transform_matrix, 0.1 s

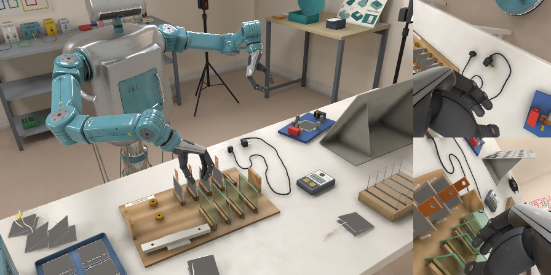R 622 -231 141, 26 -9 -96, 40 92 2, 22, tips 15 28 125, 24 65 126, 6 65 125. L 522 317 226, 66 29 -69, 23 80 55, 22, tips 15 -28 124, 24 -65 125, 6 -66 126. Base. Camera 1234 -867 785, -58 65 -50, 77 64 -6
right matrix: -0.877 0.402 0.263 0.622 0.392 0.915 -0.094 -0.231 -0.279 0.021 -0.960 0.141; gripper: 0.022; thumb: 0.015 0.028 0.125; index: 0.024 0.065 0.126; middle: 0.006 0.065 0.125
left matrix: -0.713 0.230 0.662 0.522 0.525 0.802 0.286 0.317 -0.465 0.552 -0.692 0.226; gripper: 0.022; thumb: 0.015 -0.028 0.124; index: 0.024 -0.065 0.125; middle: 0.006 -0.066 0.126
base: 0.000 0.000 0.000

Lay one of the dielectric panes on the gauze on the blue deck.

right matrix: -0.885 0.399 0.239 0.625 0.385 0.917 -0.104 -0.229 -0.260 0.000 -0.966 0.135
left matrix: -0.734 0.153 0.661 0.510 0.414 0.873 0.258 0.294 -0.538 0.463 -0.704 0.252; gripper: 0.023; middle: 0.006 -0.065 0.126
